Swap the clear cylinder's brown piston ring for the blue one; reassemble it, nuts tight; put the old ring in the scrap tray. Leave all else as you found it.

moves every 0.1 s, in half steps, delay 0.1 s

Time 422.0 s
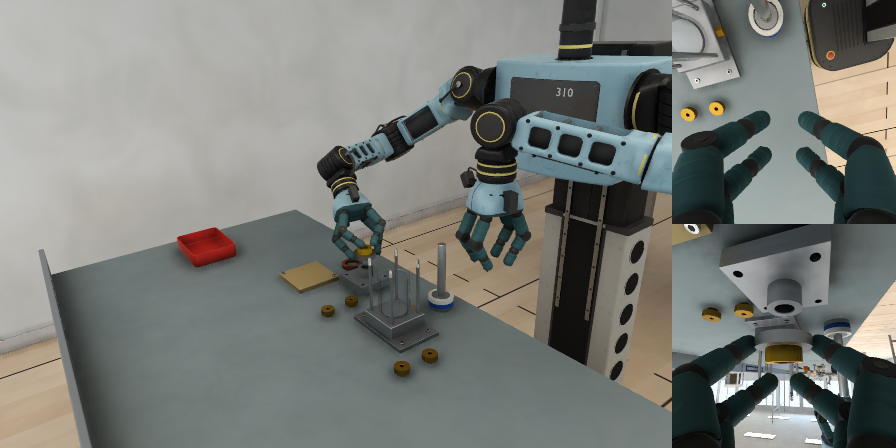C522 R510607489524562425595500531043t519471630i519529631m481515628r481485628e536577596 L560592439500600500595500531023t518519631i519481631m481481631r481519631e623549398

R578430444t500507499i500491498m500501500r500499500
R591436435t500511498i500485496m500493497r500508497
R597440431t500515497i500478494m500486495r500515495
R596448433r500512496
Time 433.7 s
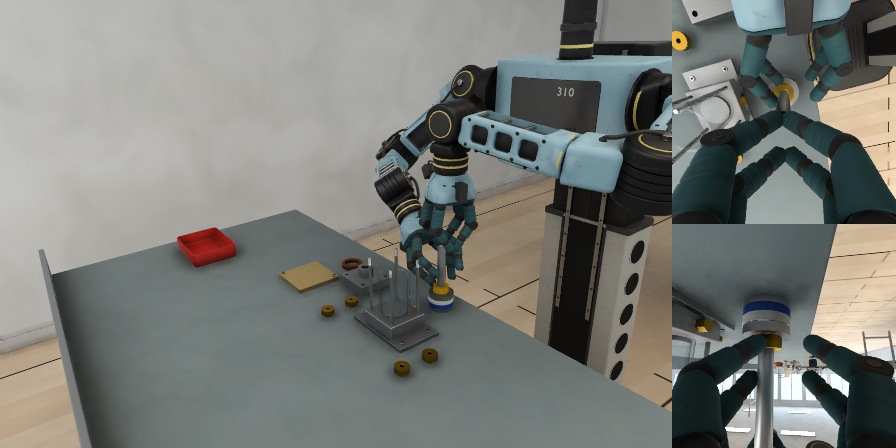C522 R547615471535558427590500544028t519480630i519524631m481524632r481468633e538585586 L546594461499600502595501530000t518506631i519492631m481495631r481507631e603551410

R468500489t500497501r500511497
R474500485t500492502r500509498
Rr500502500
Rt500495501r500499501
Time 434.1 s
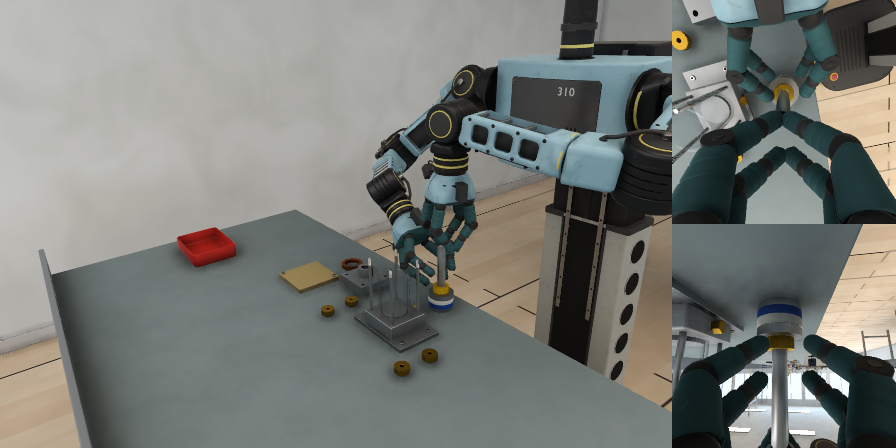C522 R543615470536558427590500544029t519479630i519524631m481524632r481478630e537585586 L546594461499600502595501531000t518505631i519492631m481495631r481507631e603551410

Rr500497501
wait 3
R498502499
hold
hold
R498502499
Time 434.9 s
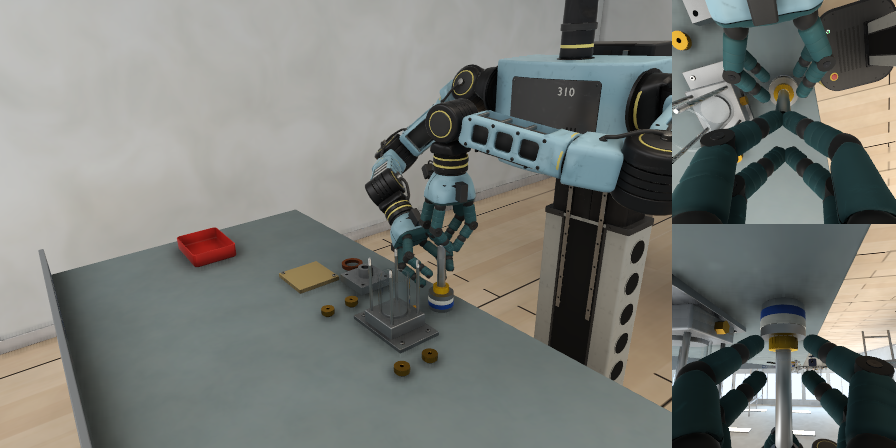C522 R542615470536558427590500544032t519476631i519524631m481524632r481476631e537585585 L546594461499600502595501531000t518505631i519492631m481495631r481507631e603551410

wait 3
R503502488
R505502480
R493502472
R482500469
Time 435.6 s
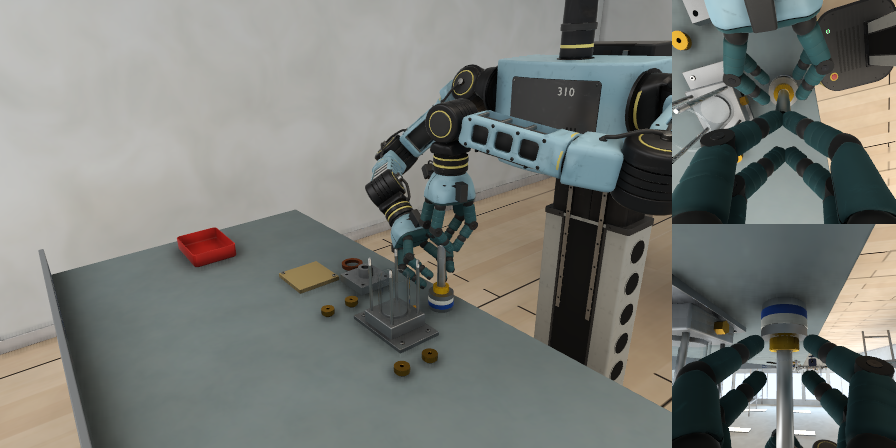C522 R542616469536558427590500544032t519476631i519524631m481524632r481476631e537586584 L546594461499600502595501531000t518505631i519492631m481495631r481507631e603551410

R489500472
R506500478
R515500478m500499499
R515500474i500496500
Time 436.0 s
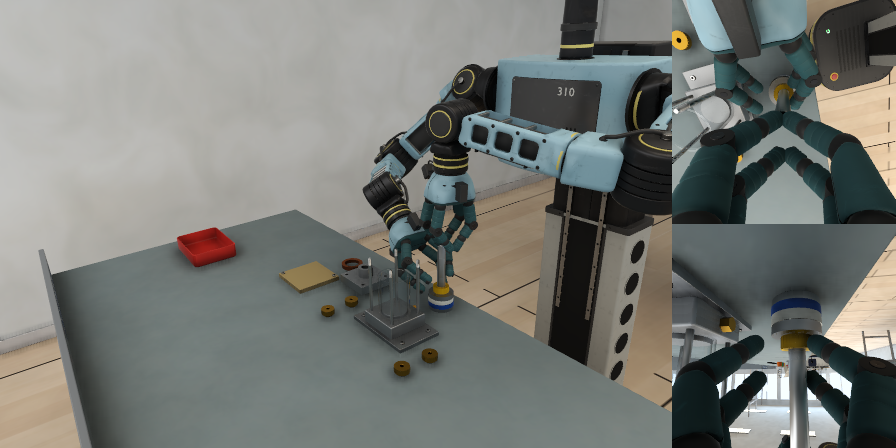C522 R541616465536558427590500544036t519476631i519528631m481525632r481476631e536587580 L546594461499600502595501531000t518505631i519492631m481495631r481507631e603551410

R508500473i500495500
R502500472i500493499
R494502475i500491499
R498502481i500490498
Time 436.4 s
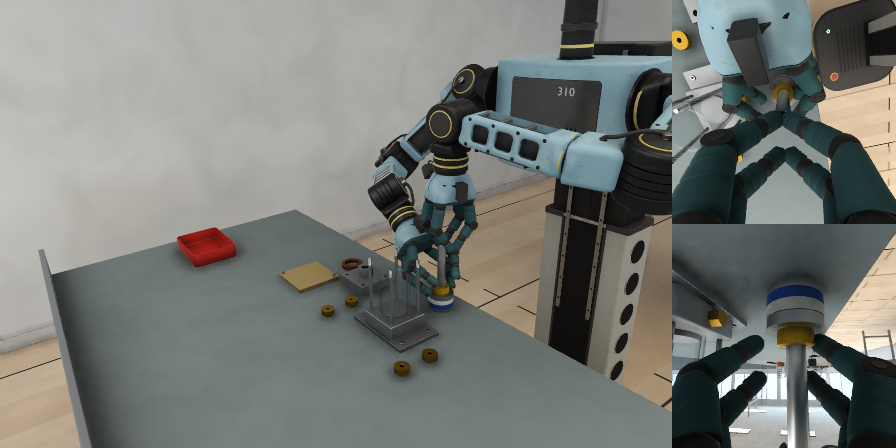C522 R543616461536558427590500544038t519476631i519530632m481524631r481476631e536588576 L546594461498600502595501531000t518505631i519492631m481495631r481507631e603551410

R537502511i500489498
R575502538i500487498
R551500538i500490498
R499498520i500501500
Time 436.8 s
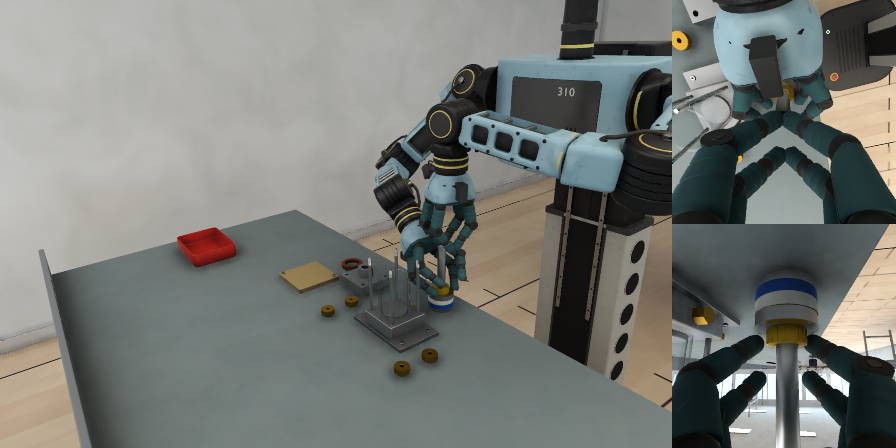C522 R548616461536558427590500544031t519476631i519522631m481524631r481476631e537589577 L546594461499600502595501531000t518505631i519492631m481495631r481507631e603551410

R473500514t500510499i500504501
R472500517t500512498i500505501
R484500524t500511498
R494500526t501510497i500502500
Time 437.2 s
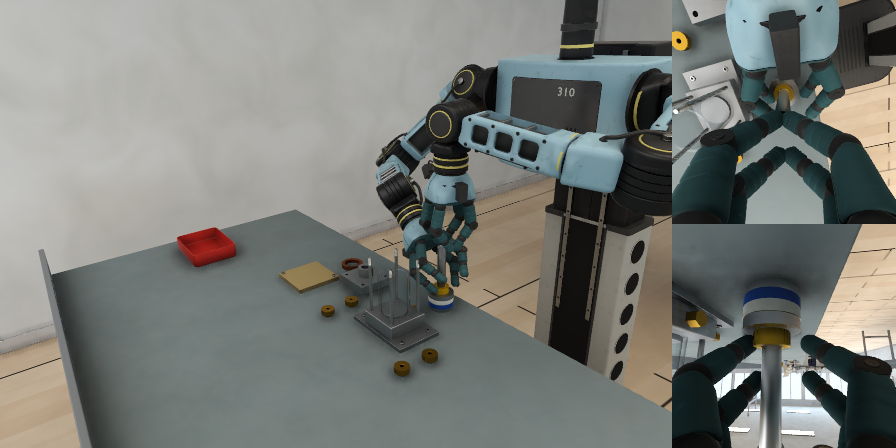C522 R547616464536558427590500544035t518471632i519522631m481524631r481476631e537588580 L546594461499600502595501530000t518505631i519492631m481495631r481507631e603551410

R503500526
R502502519t500509498
R461502488t500509498
R424502459
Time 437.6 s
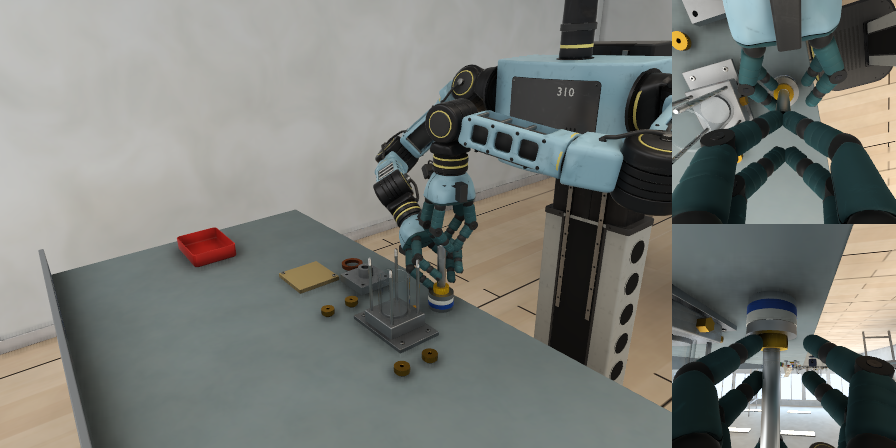C522 R546616468536558427590500544033t519475631i519524631m481524631r481474631e537586584 L546594461499600502595501530000t518505631i519492631m481495631r481507631e603551410

R447500462t500503499
R500500478t500496501
R526500483t500494502i500489499
R525500481t500494502i500488499m500494500
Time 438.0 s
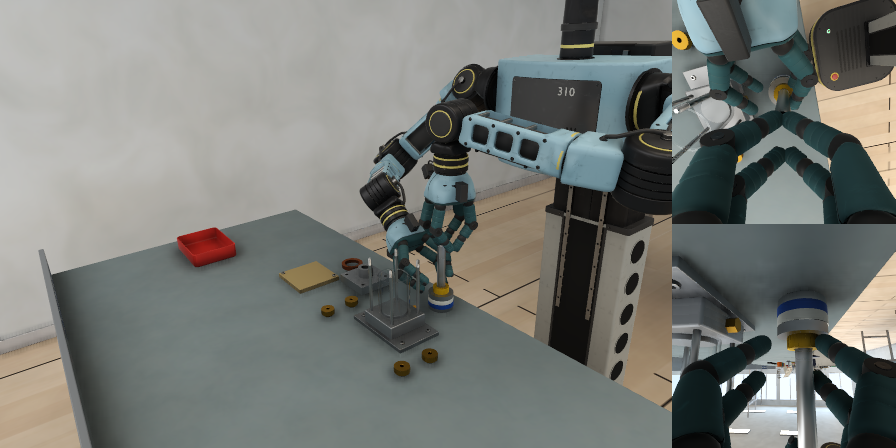C522 R540616464537558427589499545036t519481629i519534632m481529632r481475631e535587579 L546594461498600501595501531000t518505631i519492631m481495631r481507631e603551410

R514500476i500488499m500497500
R504500473i500488499m500499500
R496500471i500488498
R497500479i500486498
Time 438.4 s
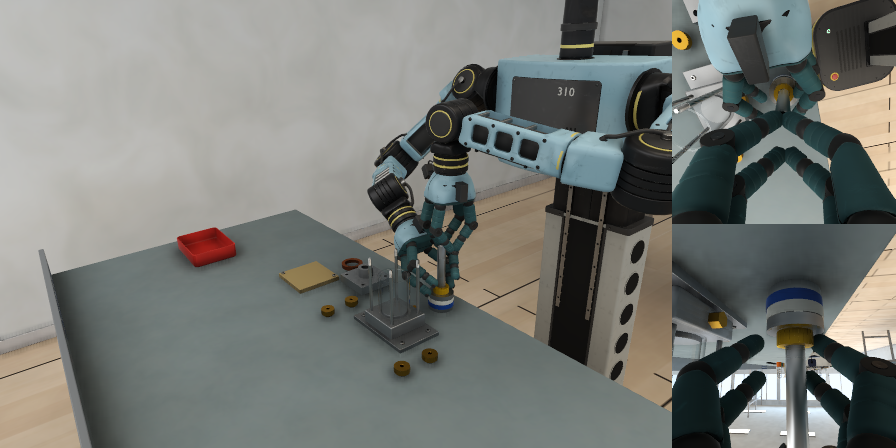C522 R543616461537558427590500545038t519476631i519530632m481524631r481475631e535588576 L546594461498600501595501531000t518505631i519492631m481495631r481507631e603551410

R539502507i500485497
R574502535i500484497
R551502538i500487497
R499500520i500501500
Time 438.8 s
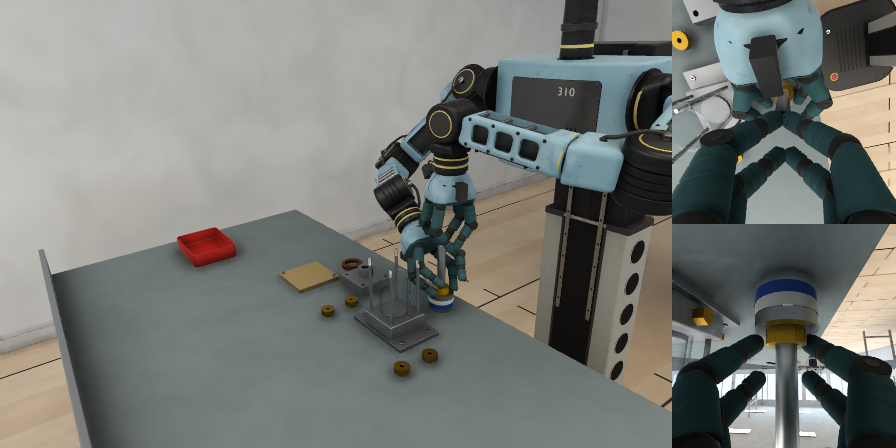C522 R548616461536558427590500544028t519475631i519520630m481524631r481475631e537589577 L546594461499600502595501531000t518505631i519492631m481495631r481507631e603551410

R473500514t500510498i500507501
R473500518t500513498i500509502
R484500524t500511498
R494500526t500510498
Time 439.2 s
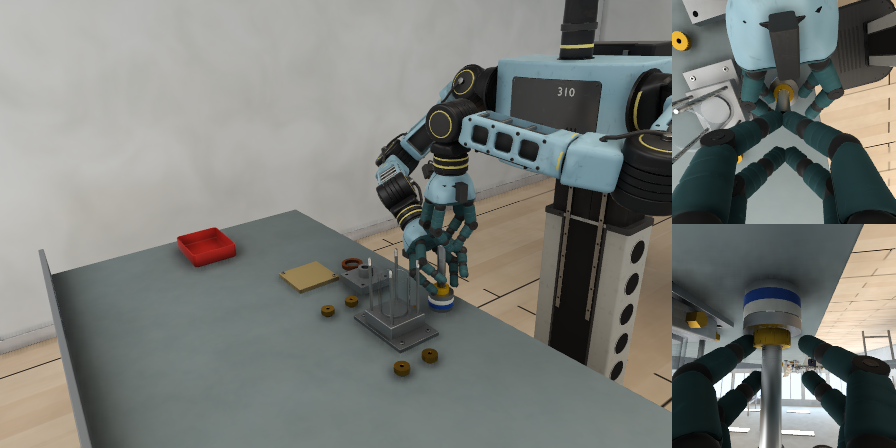C522 R547616464536558427590500544034t519471632i519521630m481524631r481475631e537587580 L546595461499600502595501530000t518505631i519492631m481495631r481507631e603551410

R505500527t500510497
R509502527t500510497
R506502529
R497502530t500509498
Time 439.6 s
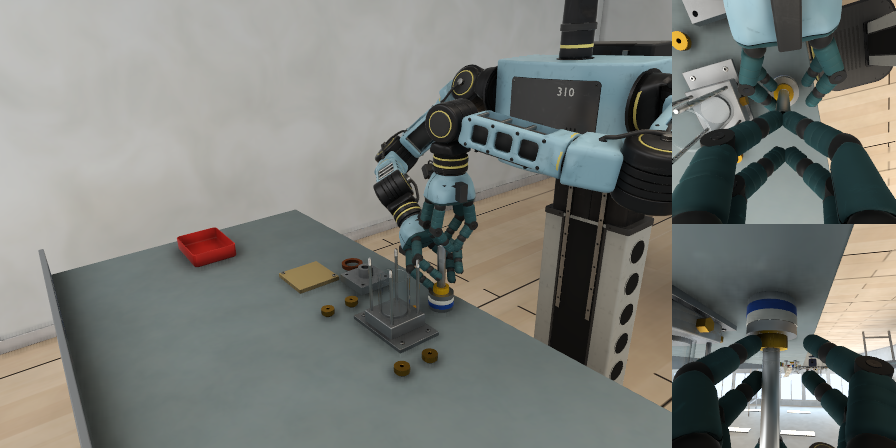C522 R546616468535558426590501544034t519474631i519524631m481524631r481474632e537586584 L546594461499600502595501530000t518505631i519492631m481495631r481507631e603551410

R480500515r500505499
R467500495t500501500r500509498
R469500485t500495502r500508498
Rt500493502r500503499
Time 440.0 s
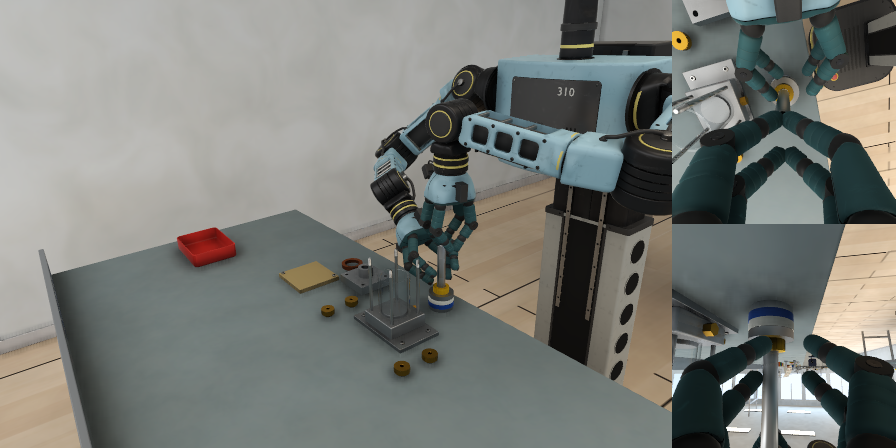C522 R544616471536558427590500544026t519483629i519524631m481524631r481474631e537584587 L546594461499600502595501531000t518505631i519492631m481495631r481507631e603551410

Rr500499500
hold
hold
R502500492502488501500t500497500i500503500m500503500r500497500
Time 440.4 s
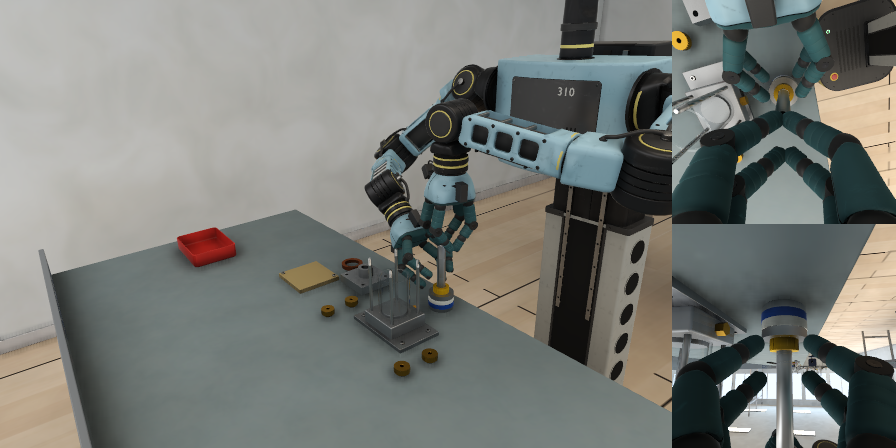C522 R542616470536558427590500544032t519476631i519524631m481524631r481476631e536585585 L546594461499600502595501531000t518505631i519492631m481495631r481507631e603551410

R506498483505474504500
R509496476506462505500
R511496472508458506500
R513496473508456506500
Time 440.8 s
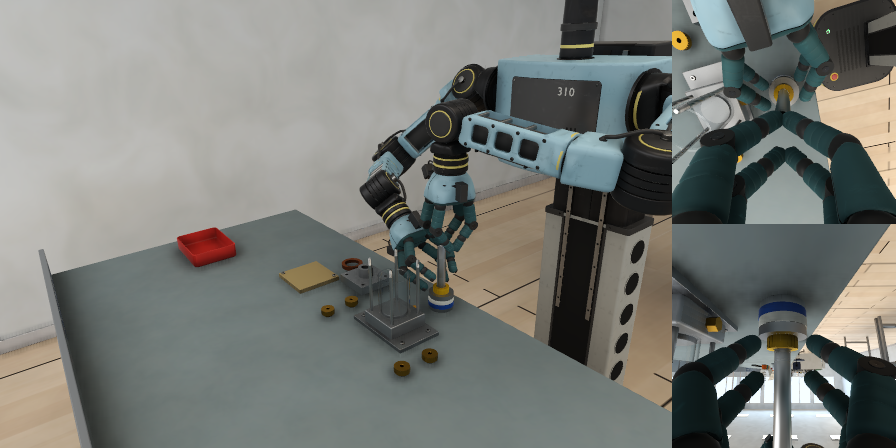C522 R543616467545560434583501556038t519473631i519527631m481527631r481473631e534585580 L546594461499600502595501531000t518505631i519492631m481495631r481507631e603551410

R512496475508460506500
R509496482506472505500
hold
R502498496502494501500
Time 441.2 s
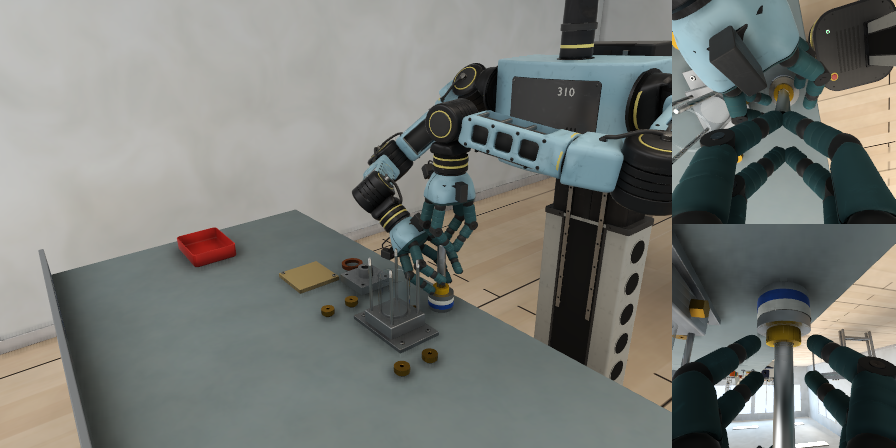C522 R545615464555564447569500572038t519473631i519527631m481527631r481473631e531585568 L546594461499600502595501530000t518505631i519492631m481495631r481507631e603551410

Rt500506500i500494500m500494500r500505500
Rt500512500i500488500m500488500r500511500
Rr500511500
Rt500509497i500486495m500486495r500514496
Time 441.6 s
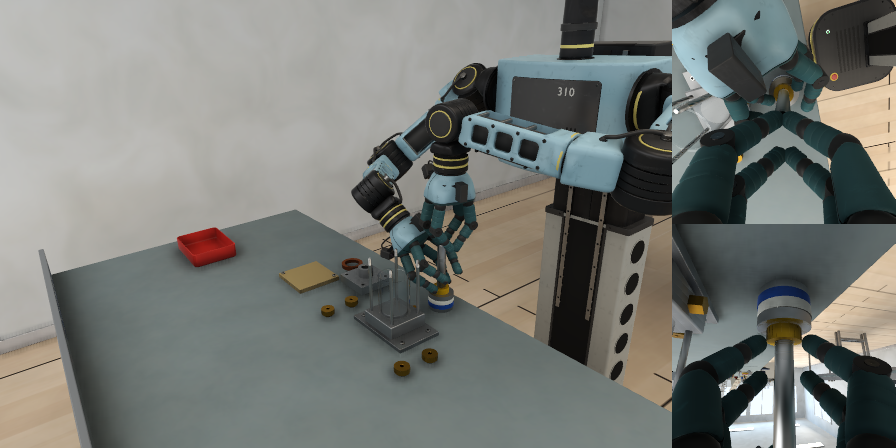C522 R545615464556564448568500573026t519480631i519521632m481521631r481479631e530585567 L546594461499600502595501531000t518505631i519492631m481495631r481507631e603551410

R500502500t500520490i500467483m500470484r500529485
Rt500531481i500454466m500460469r500540470
Rt500529484i500456470m500469477r500531477
Rt500526485i500461472m500472479r500528479
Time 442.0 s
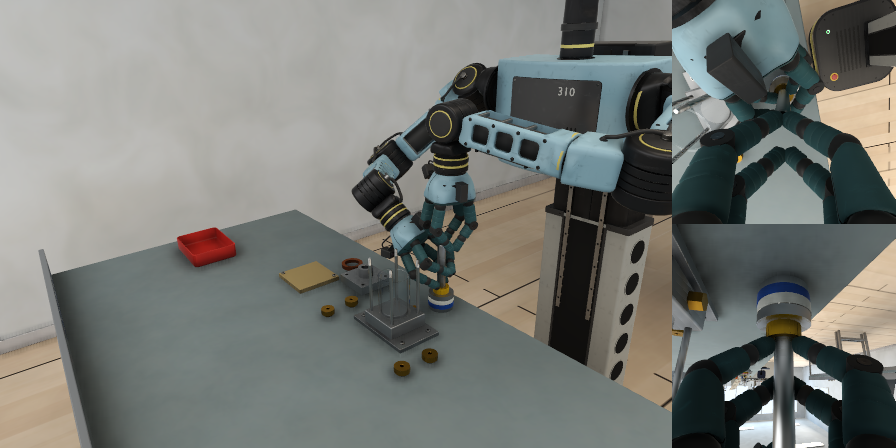C522 R546614464556564448568500573012t518486628i519514629m481504625r481495625e530585567 L546594461498600502595501531000t518505631i519492631m481495631r481507631e603551410

Rt500526486i500462473m500473481r500527481
Ri500462474
R497506501500502500500t500525487m500474482r500526482
R497510501500512500500t500524487i500463475m500475482r500526482
R497512501500524500500t500523488i500465477m500476483r500525483
R497514501500534500500t501522489i500466479m500477485r500523485
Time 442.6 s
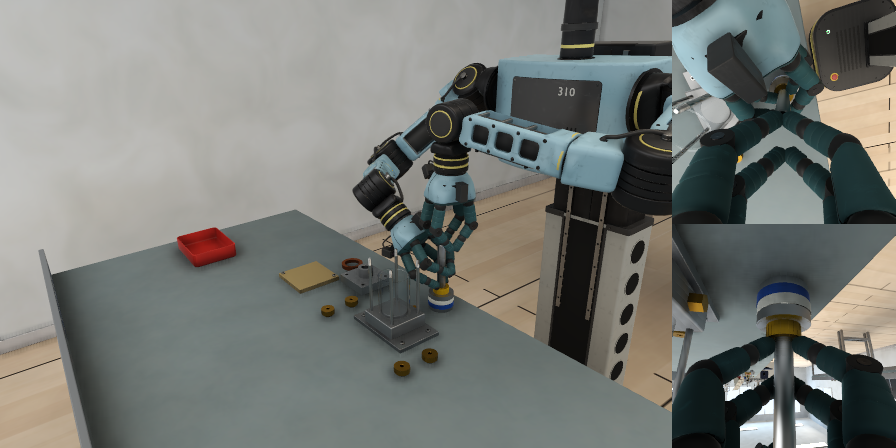C522 R546614464554564446571500571012t518486629i519514629m481504626r481494626e530585567 L546594461498600502595501531000t518505631i519492631m481495631r481507631e603551410

R497516501500538500500i500467480m500478486
R497516501500540500500t501521490i500468481m500479486r500522486
R497516501500542500500i500469482m500480487r500521487
R496516500500542500500t501520490i500470482
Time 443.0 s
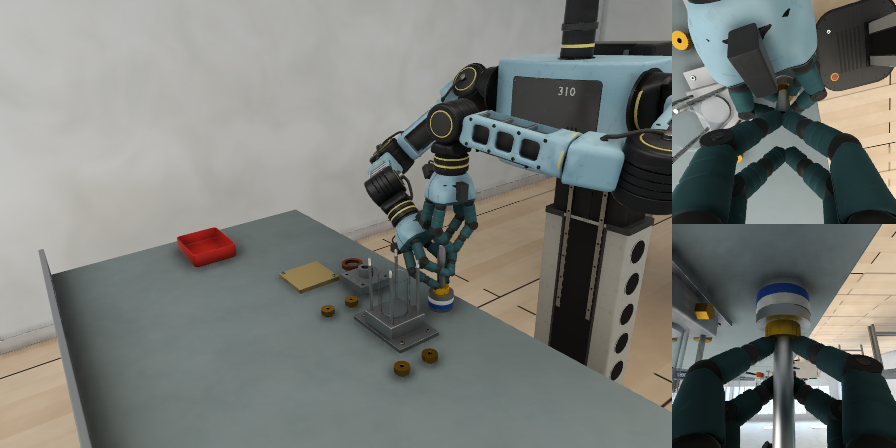C522 R545614464542564436584500554012t518486629i519513629m481504626r481494626e532585573 L546594461498600502595501531000t518505631i519492632m481495631r481507631e603551410

R496516498500542500500t501520491i500471483m500481488r500520488
R496516498500540500500t501519491i500472484m500482489r500519489
R496516498500540500500i500472485m500483489r500518489
R496516498500542500500
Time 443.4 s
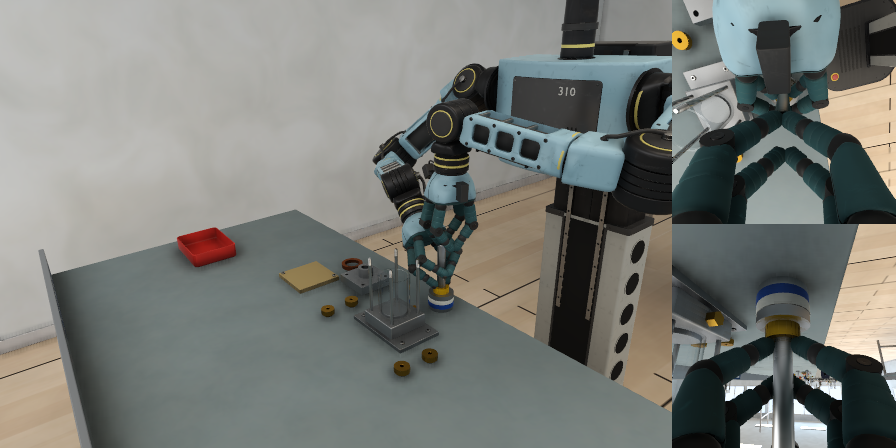C522 R545614463526565428594500534012t517485629i519513629m481504626r481494626e534586578 L546594461498600502595501531000t518505631i519492632m481495631r481507631e603551410

R496516498500542500500t501518492i500474486m500484490r500517490
R496516498500542500500
R496516498500540500500
R495516497500530500500t502518492i500475487m500485491r500516491
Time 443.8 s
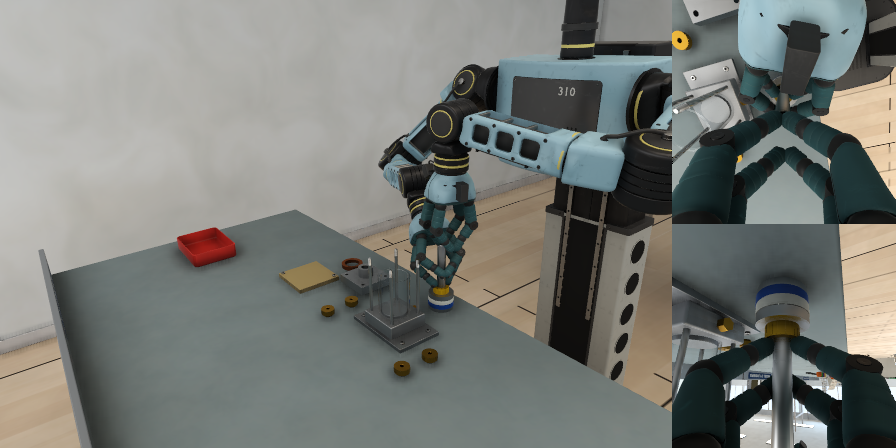C522 R545614463510565424599500513012t517485629i519513628m481504626r481494626e538589580 L546594461498600502595501531000t518505631i519492632m481495631r481507631e603551410

hold
hold
Rt502517492i500476488
R495516497500504500500
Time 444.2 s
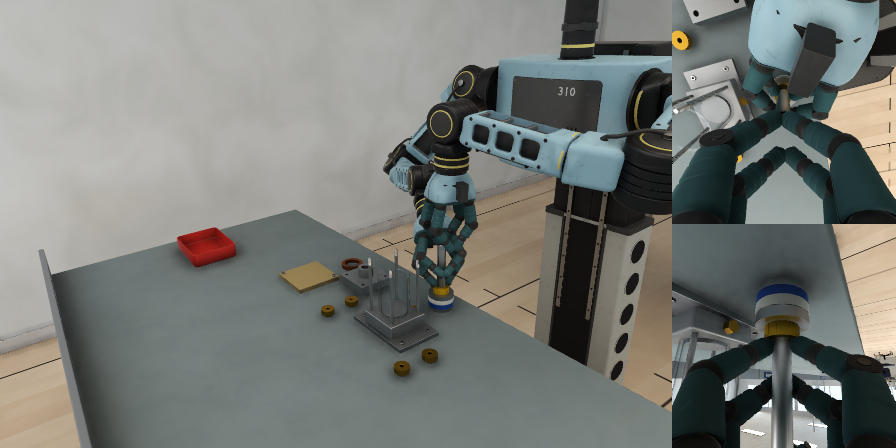C522 R545614463503564424600500504012t517485629i519513628m481504626r481494626e541592580 L546594461498600501595501531000t518505631i519492632m481495631r481507631e603551410

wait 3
Rt501514494i500480491m500489494r500512494
Rt501503498i500493498m500502500r500499500
Rt501491501i500510502m500518504r500483504
Rt501486502i500516503m500524505r500477505
Rt501484502i500519503m500521504r500480504
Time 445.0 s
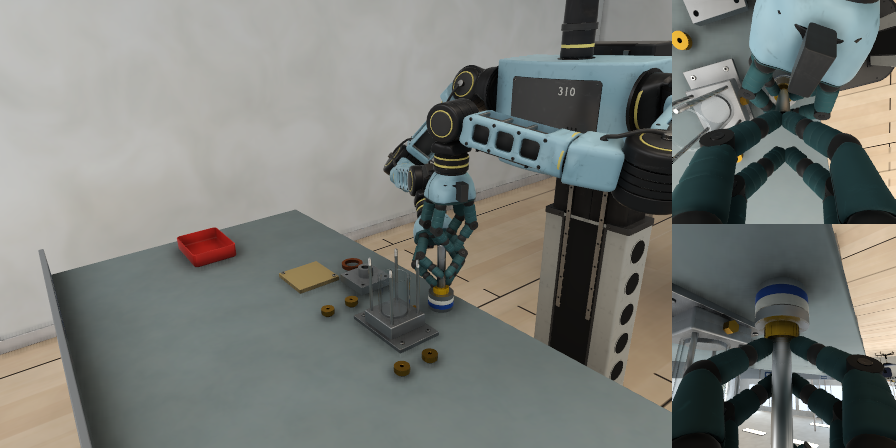C522 R545614463502564423600500503014t517483629i519513628m481512628r481487628e542592581 L546594461498600501595501531000t518505631i519492632m481495631r481507631e603551410

Rt501486502i500522504
Rt501496500i500523504
Rt501501500i500525504
R499502497i500508501
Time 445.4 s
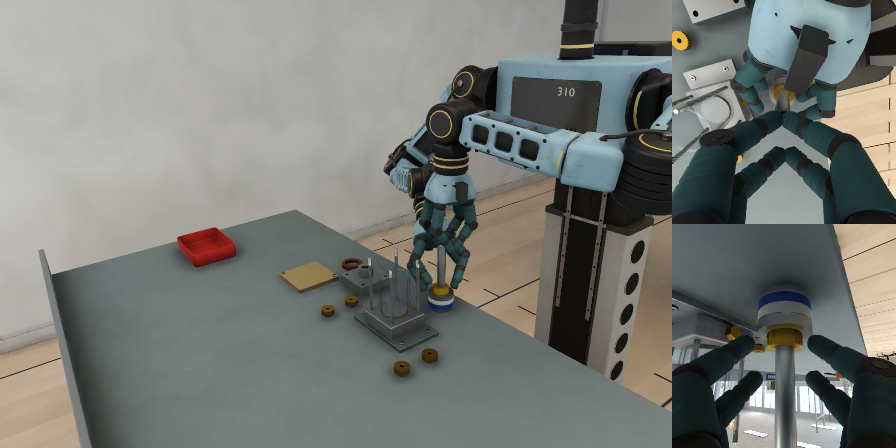C522 R544616463502565424600500502047t518468631i519531631m481528631r481472631e542592581 L546594461498600502595501531000t518505631i519492631m481495631r481507631e603551410

Rt500502500i500496500
Ri500492500
hold
R497498507500494500500t500488500i500509500m500513500r500486500 L501520498
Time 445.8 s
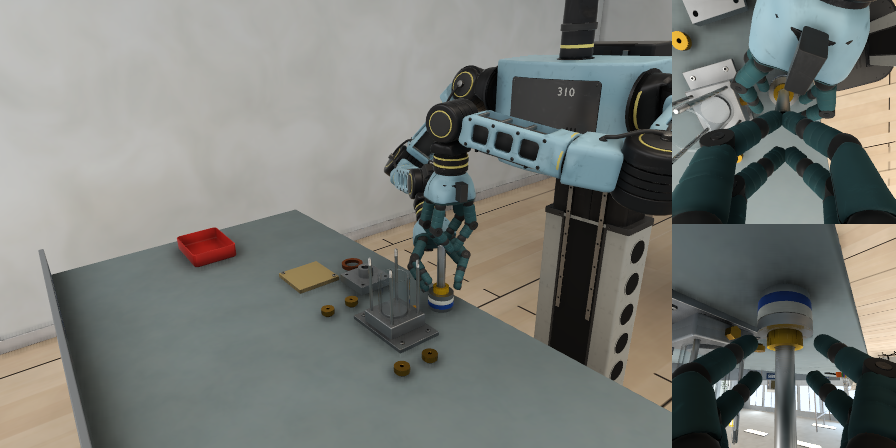C522 R544616463501564424600500502046t519470631i519532631m481529631r481472631e542592581 L546594461498600502595501531000t518505631i519492631m481495631r481507631e603551410

R491496518500484500500t500486500i500512500m500514500 L501510498
R485490531500472500500r500487500 L501502498t500495498i500510496m500507497r500494497
R481486540500464500500 L500492500t500503499i500501498m500498499r500501499
R480482546500460500500m500503500 L502488501t500511500i500492500m500489500r500509500
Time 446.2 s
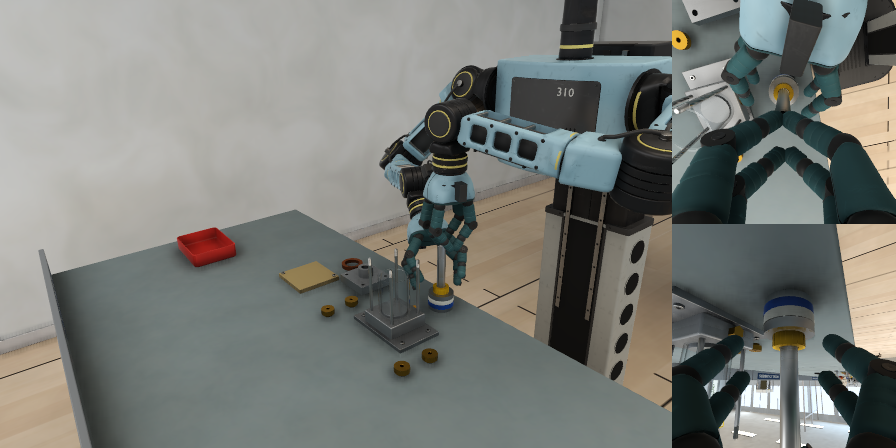C522 R543615466509565424599500512068t519458631i519542632m481541631r481459631e540589583 L546594461499600501595500531000t518505631i519492632m481495631r481507631e603551410

R481480549500458500500 Lt500514500i500488500m500486500r500512500
R480476550504462502500t500488500i500512500m500513500r500488500
R479474554512470503500r500488500 L504496500
R477470558521478508500
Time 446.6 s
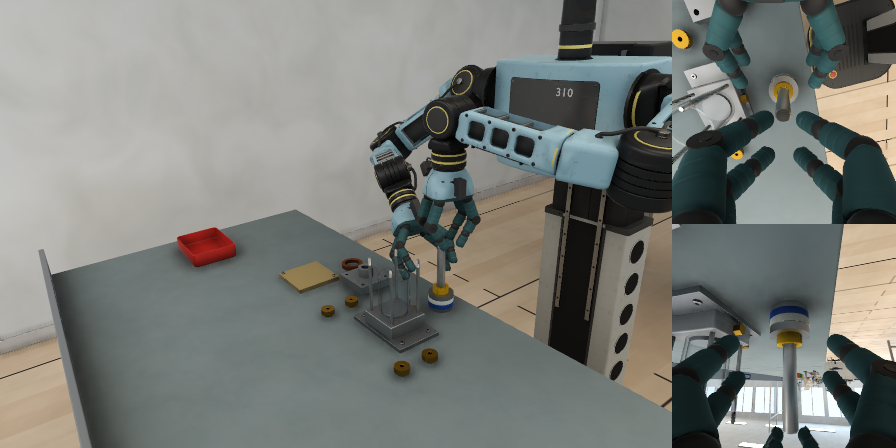C522 R539612475525566429594501534080t519451632i519547632m481547631r481453632e534580589 L546593461500600500595500531020t518519631i519483631m481483631r481518631e602550410

R473468560530486512500i500505499
R474468559533490514500 Lm500499500
R478472551530494512500
R485480537523496509500
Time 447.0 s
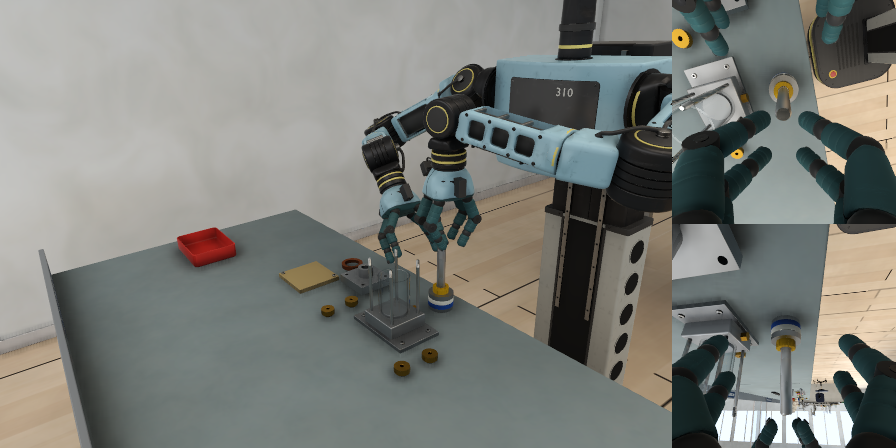C522 R535607484526577442591501541093t519445631i519555631m481555631r481446631e531572592 L546593461500600500595500531023t518520631i519481631m481481631r481520631e602549410

hold
R498496508
hold
hold
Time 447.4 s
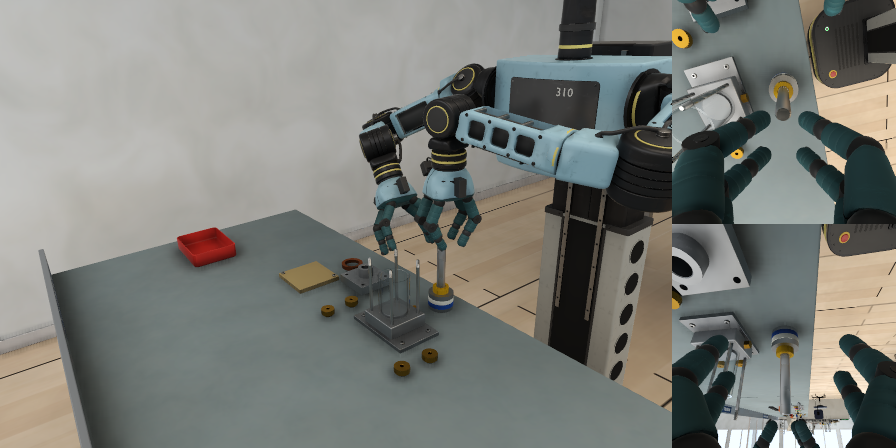C522 R533605488525582448590500543094t519445631i519555631m481555631r481446631e529570592 L546593461500600500595500531023t518520631i519481631m481481631r481520631e602550410

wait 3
R504500500
hold
R506498501
R504498500
hold
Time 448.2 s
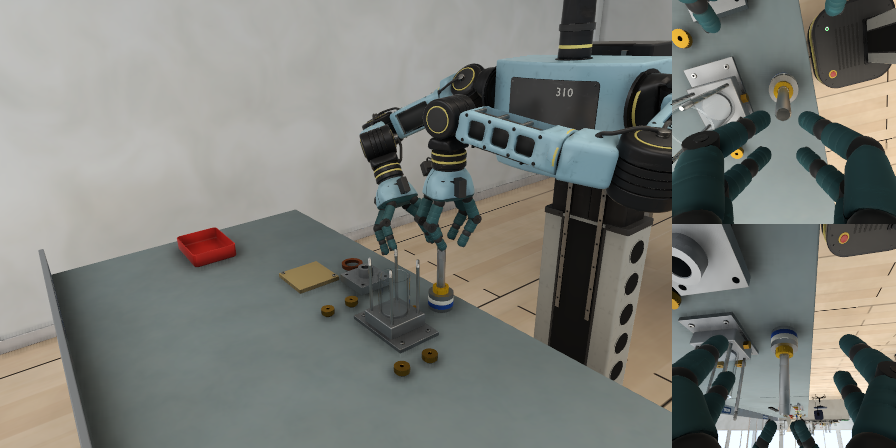C522 R533605488525582448590500543094t519445631i519555631m481555631r481446631e529570592 L546593461500600500595500531023t518520631i519481631m481481631r481520631e602550410

hold
L503512499
L501526498
L501534498
L504534497
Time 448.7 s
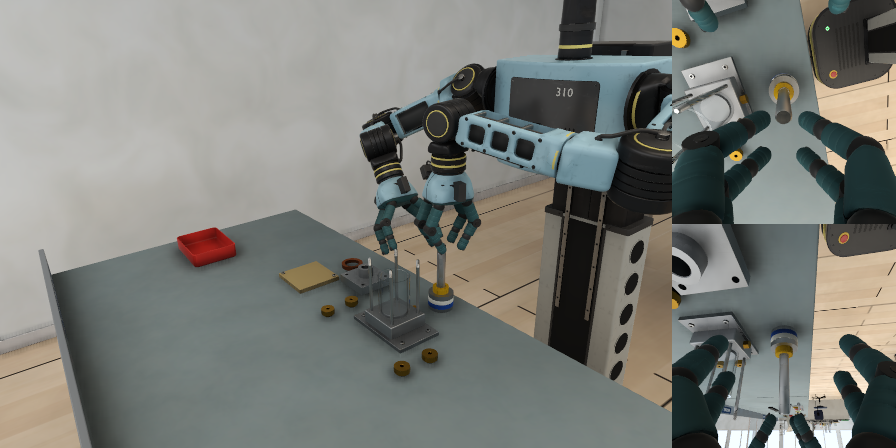C522 R533605488524582448590500543094t519445631i519555631m481555631r481446631e529570592 L546595461500600500595500531023t518520631i519481631m481481631r481520631e603550410

L504524497
hold
hold
Lt500494500i500505500m500505500r500495500
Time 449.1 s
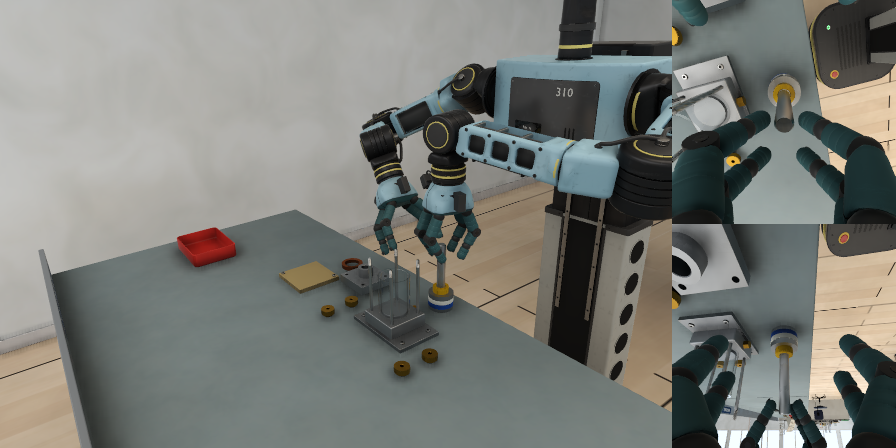C522 R533605488525582448590500543094t519445631i519555631m481555631r481446631e529570592 L546599460500600500595500531023t518520631i519481631m481481631r481520631e603552410

L502500501
Lt500494500i500505500m500505500
Lt500494500i500505500m500505500r500495500
Lt500499500i500501500m500505500r500495500
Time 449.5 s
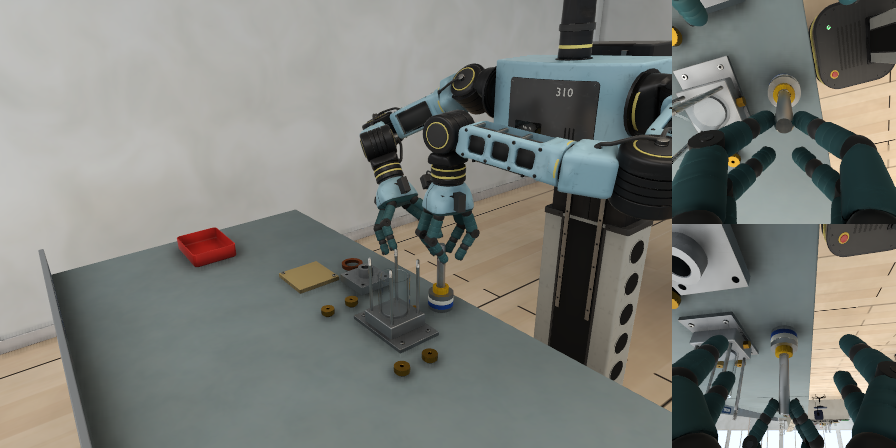C522 R533605488524582448590500543094t519445631i519555631m481555631r481446631e529570592 L546599460500600500595500531014t518515632i519485631m481485631r481515631e603552410

Lt500498499i500502499m500502500r500498500
Lt500493497i500511496m500507497r500493497
Lt500487494i500519492m500514493r500486493
Lt500483492i500524488m500520489r500481489
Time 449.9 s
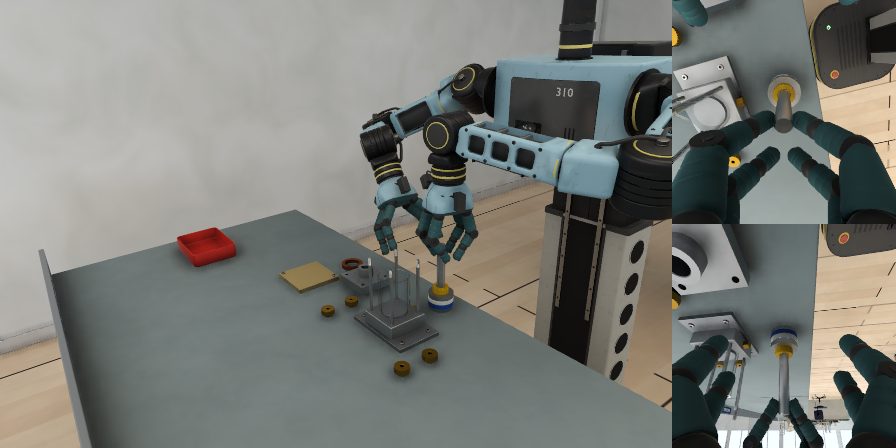C522 R533605488525582448590500543094t519445631i519555631m481555631r481446631e529570592 L546599460500600500595500531011t518513631i519486631m481490630r481510630e603552410

L503494499m500515492r500485492
L503488499
L503474499
L504456502
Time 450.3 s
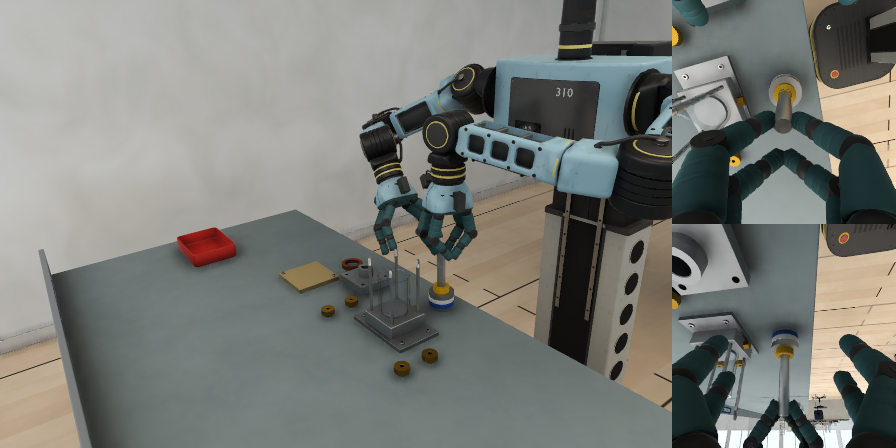C522 R533605488525582448590500543094t519445631i519555631m481555631r481446631e529570592 L546598460500600500595500531010t518512631i519486631m481495628r481506628e603552410

L504430502
L504404502e491440500
Re499502497 L503384499e493412501
L503374499e496398503
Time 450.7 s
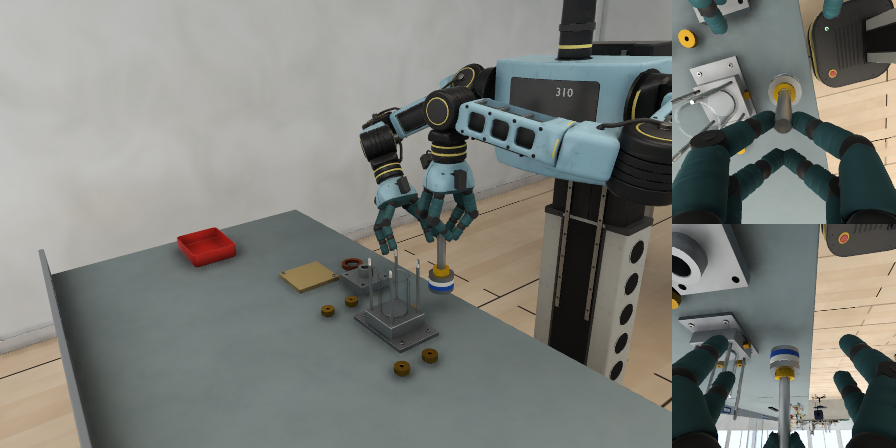C522 R533605488525582448590500543094t519445631i519555631m481555631r481446631e529570592 L546587460500600500595500531010t518512631i519486631m481495628r481506628e602547410

L499370497e500392509
L491372491e500392518
L467392477e497410525
L439418460e487438532
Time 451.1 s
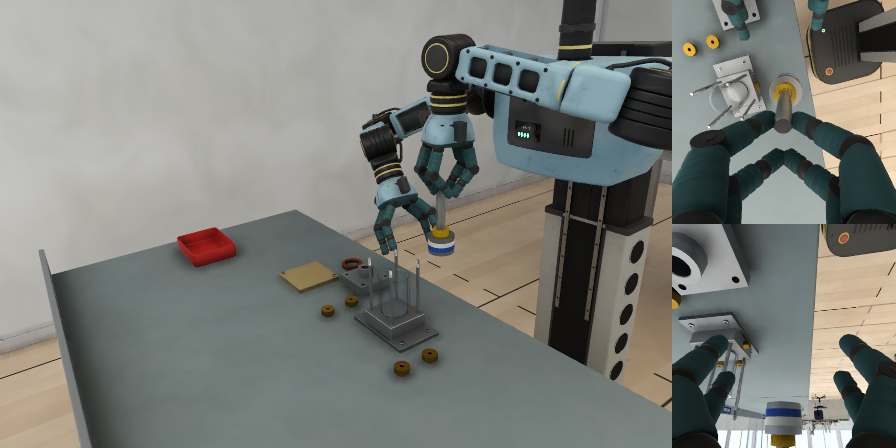C522 R533605488525582448590500543094t519445631i519555631m481555631r481446631e529570592 L544566459500600500595500531010t518512631i519486631m481495628r481506628e602530411

L416452444
L404480436
L408500438
L421514447
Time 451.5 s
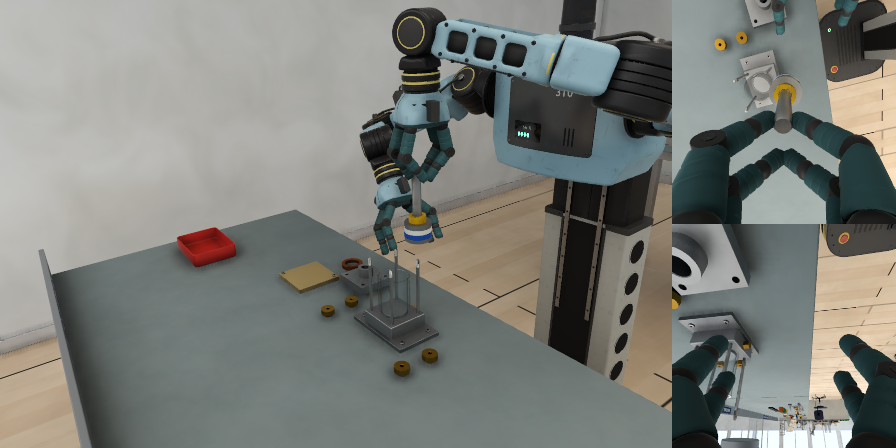C522 R533605488524582448590500543094t519445631i519555631m481555631r481446631e529570592 L531559451501600501595499531010t518512631i519486631m481495628r481506628e598522417

L448532464
L474546481
L491552491
L500548496
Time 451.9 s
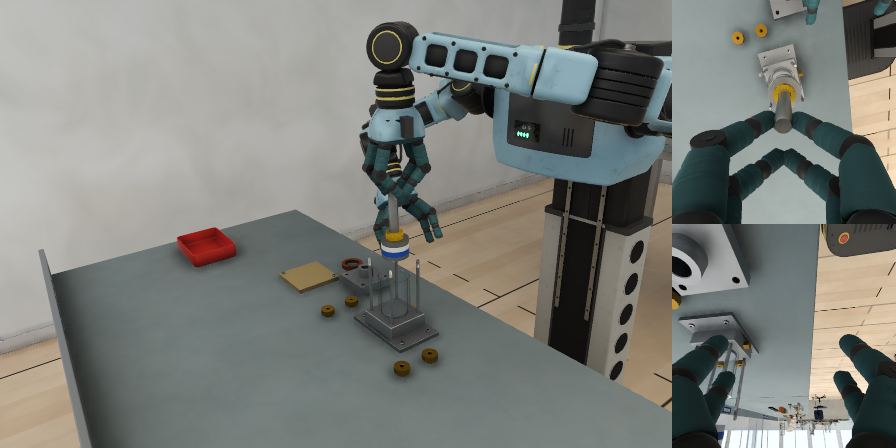C522 R533605488525582448590500543094t519445631i519555631m481555631r481446631e529570592 L522564445501600500595499531010t518512631i519486631m481495628r481506628e593524422

L502532496
hold
hold
hold
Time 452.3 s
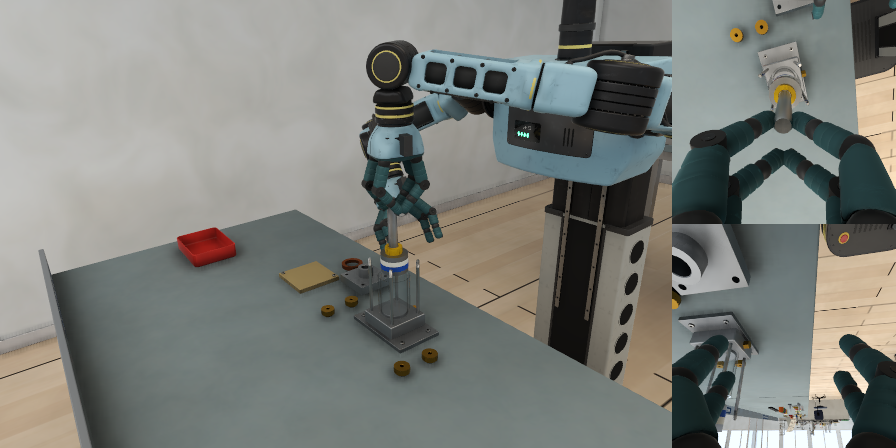C522 R533605488525582448590500543094t519445631i519555631m481555631r481446631e529570592 L521570444500600500595500531010t518512631i519486631m481495628r481506628e593527421

hold
Lt500485494i500524488m500514493
hold
L504496500
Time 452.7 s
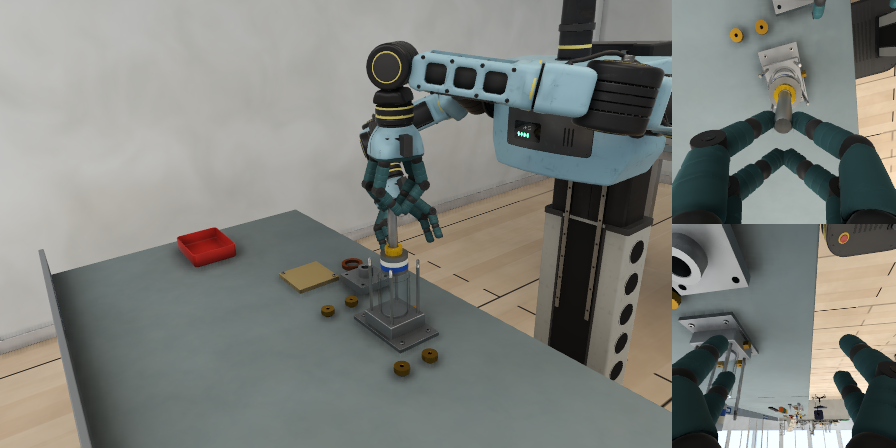C522 R533605488525582448590500543094t519445631i519555631m481555631r481446631e529570592 L521570445500600500595500531010t518512631i519486631m481495628r481506628e594527421

L506496501
hold
hold
hold
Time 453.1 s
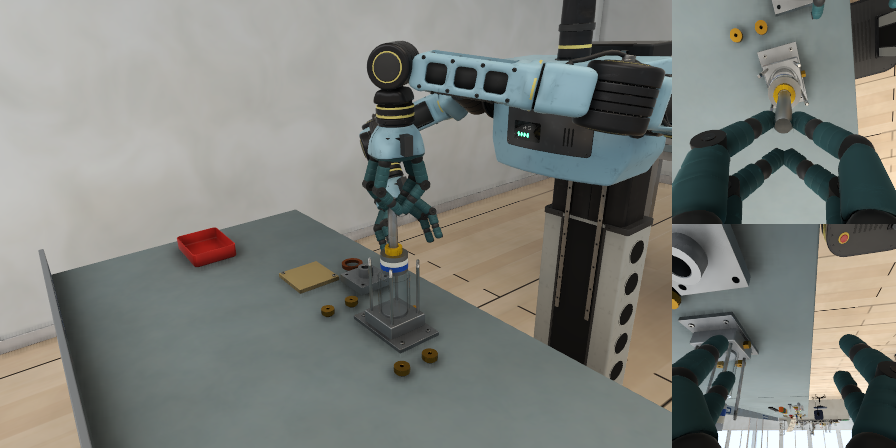C522 R533605488525582448590500543094t519445631i519555631m481555631r481446631e529570592 L522570445500600500595500531010t518512631i519486631m481495628r481506628e594527421

L503504499
L501512498
L501516498
L503518499
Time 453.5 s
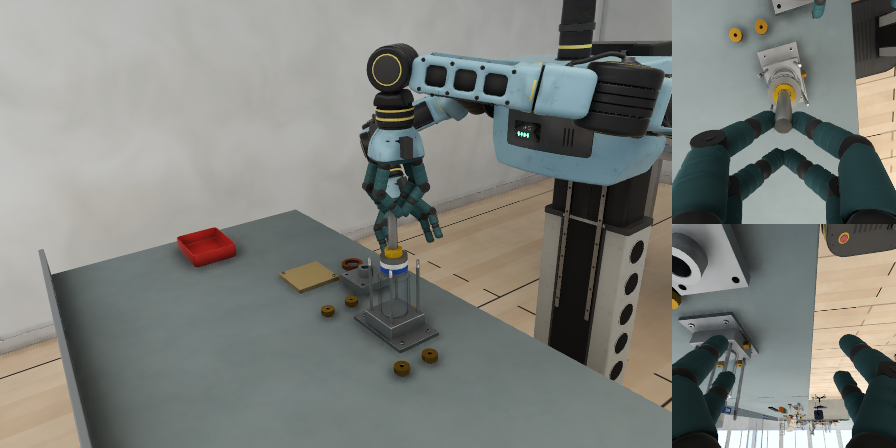C522 R533605488525582448590500543094t519445631i519555631m481555631r481446631e529570592 L521571445500600500595500531010t518512631i519486631m481495628r481506628e594528421

L504518500
L504518500
L504522500
L504528500
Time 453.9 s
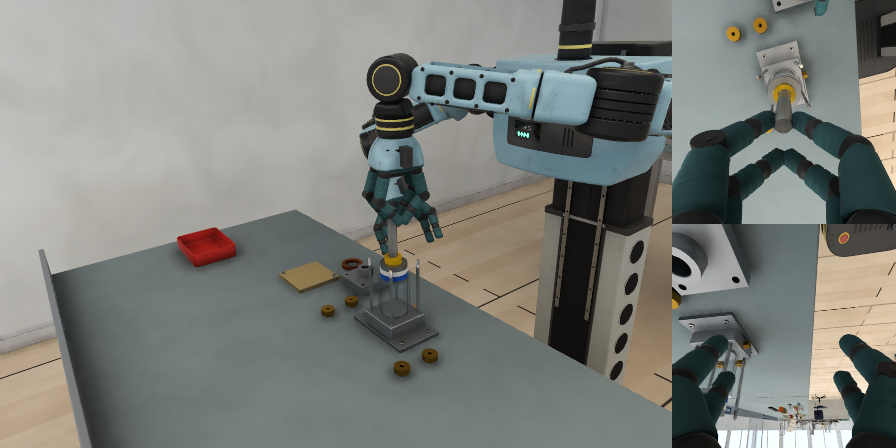C522 R533605488525582448590500543094t519445631i519555631m481555631r481446631e529570592 L521574445500600500595500531010t518512631i519486631m481495628r481506628e594529420

L504538500
L504546502
L504550502
L506552501
